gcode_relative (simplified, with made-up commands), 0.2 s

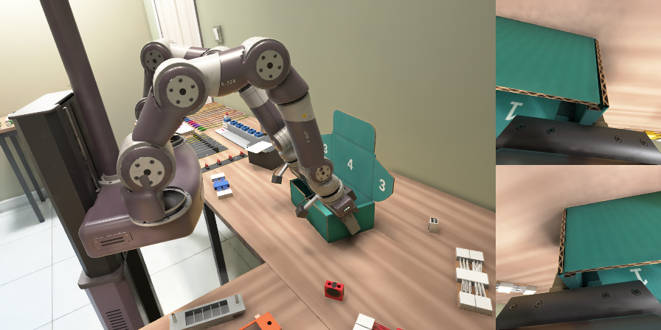R 509 -151 909, 42 4 -91, -13 99 -2, 15. L 492 65 904, 40 4 -92, -13 99 -1, 16. Base. Camera 172 -792 1461, 12 89 -44, 97 -20 -13

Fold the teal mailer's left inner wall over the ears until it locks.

T1 G91 G1 X0.0 Y0.0 Z0.0 A0.0 B0.0 C0.0 S4.9
T2 G91 G1 X0.1 Y0.5 Z6.4 A0.3 B0.3 C0.0 S25.6
